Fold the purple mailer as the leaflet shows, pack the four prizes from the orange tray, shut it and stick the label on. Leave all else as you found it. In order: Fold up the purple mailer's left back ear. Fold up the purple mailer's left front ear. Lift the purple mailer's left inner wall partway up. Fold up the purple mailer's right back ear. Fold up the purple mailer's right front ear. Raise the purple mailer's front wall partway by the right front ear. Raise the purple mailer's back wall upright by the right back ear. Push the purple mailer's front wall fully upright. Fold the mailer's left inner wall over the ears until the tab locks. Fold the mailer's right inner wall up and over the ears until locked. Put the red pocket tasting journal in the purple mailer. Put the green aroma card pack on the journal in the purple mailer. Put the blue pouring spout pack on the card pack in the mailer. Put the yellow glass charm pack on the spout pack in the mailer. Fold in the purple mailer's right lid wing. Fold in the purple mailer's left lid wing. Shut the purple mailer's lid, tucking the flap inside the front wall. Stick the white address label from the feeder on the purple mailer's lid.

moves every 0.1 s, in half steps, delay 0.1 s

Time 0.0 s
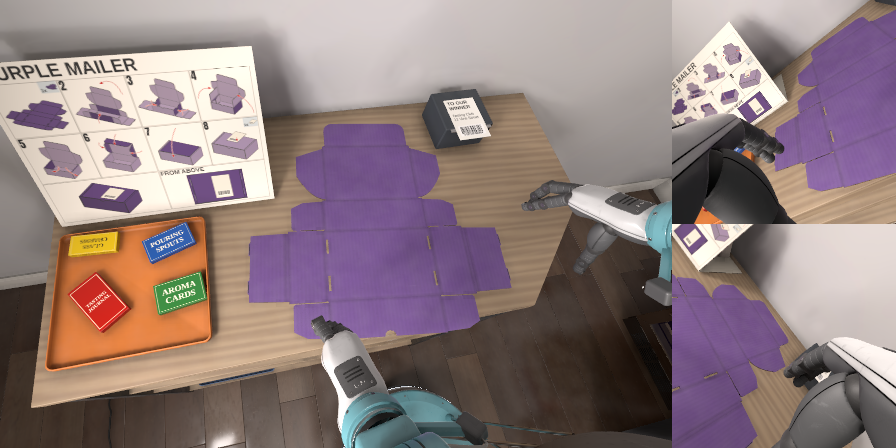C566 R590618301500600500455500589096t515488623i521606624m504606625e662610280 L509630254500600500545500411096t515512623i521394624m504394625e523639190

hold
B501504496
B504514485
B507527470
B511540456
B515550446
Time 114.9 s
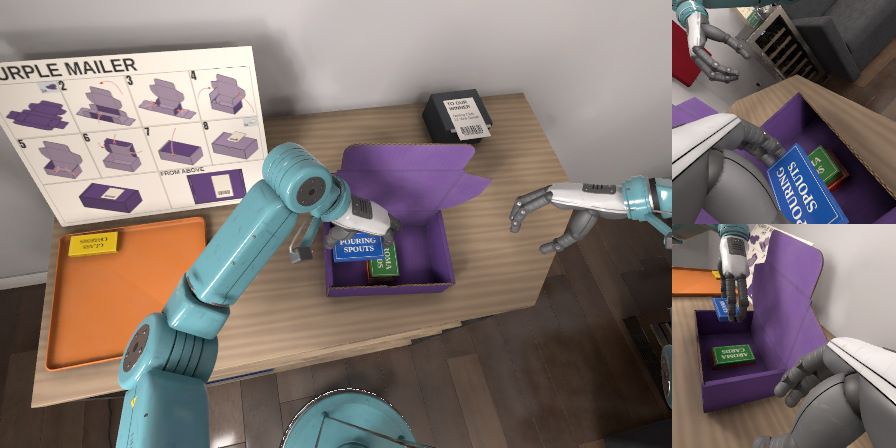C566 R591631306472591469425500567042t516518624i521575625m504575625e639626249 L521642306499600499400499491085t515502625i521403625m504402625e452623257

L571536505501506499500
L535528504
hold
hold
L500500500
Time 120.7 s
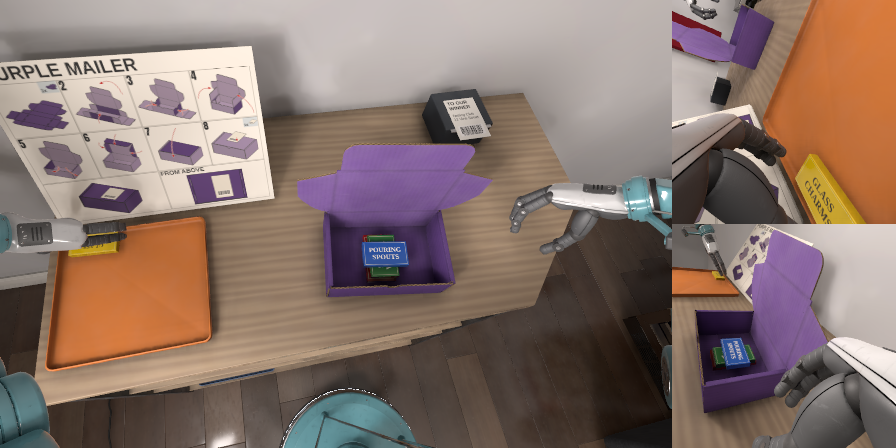C566 R591631306472591469425500567042t516518624i521575625m504575625e639626249 L393661312495591541401501485092t515506625i521400626m504399625e416606240

L504516499e509494517
L506508500e499514496
L506506503e496518487
L504508501t500498500m500501500e497508497
L503506500i500505500m500505500e501502504
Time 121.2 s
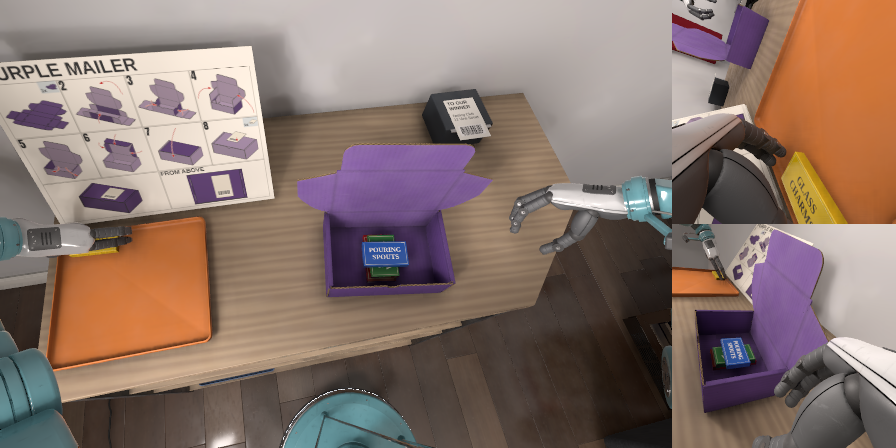C566 R591631306472591468425500567042t516518624i521575625m504575625e639626249 L394665312496591541401502486094t514508624i521400626m504399625e418605243

Le501500504
Lm500505500
Lt501497501i500504500m500505500
Li500504500m500505500
Li500504500m500505500
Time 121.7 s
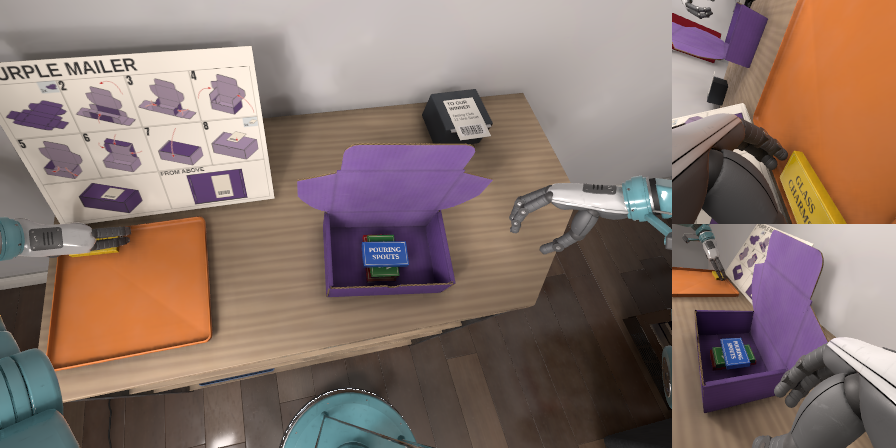C566 R591631306472591469425500567042t516518624i521575625m504575625e639626249 L394666312495591541401501485089t514509623i521405626m504405625e419605244

Li500504500m500505500
Li500504500m500505500
Li500504500m500505500
Li500504500m500505500
Li500504500m500505500
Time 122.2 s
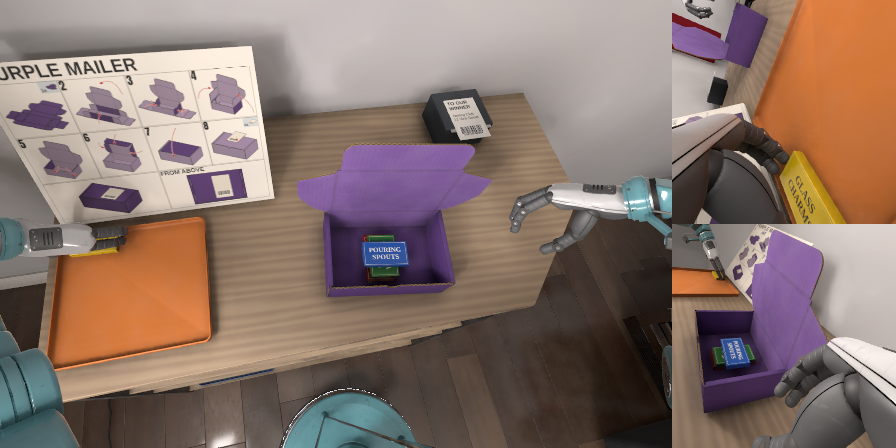C566 R591631306472591469425500567042t516518624i521575625m504575625e639626249 L394666312495591541401501485082t514510623i521412626m504413625e419605244

Li500504500m500505500
Li500499500m500505500
Li500499500m500505500
Lm500501500
Lt501492502i500503500
Lt501487503i500506500m500502500
Lt501489503i500505500
L501480499i500504500m500503499
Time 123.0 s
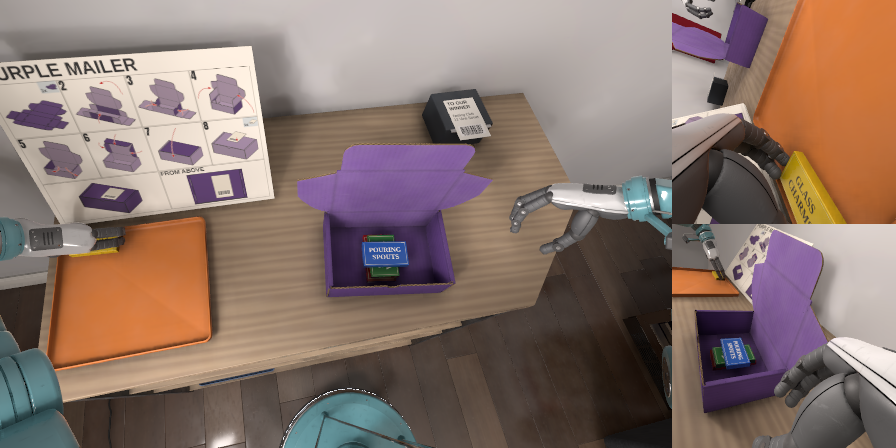C566 R591631306472591469425500567042t516518624i521575625m504575625e639626249 L394666312495591541401501485077t514509624i521414626m504419626e419605244

L503444500t502490502
L504420499t501493501
L517414497t501495500i500502500m500501500e471498461
L538422496t500505499i500502500m500502501e471506455
L572448492t500503499i500505500m500504501e477524446
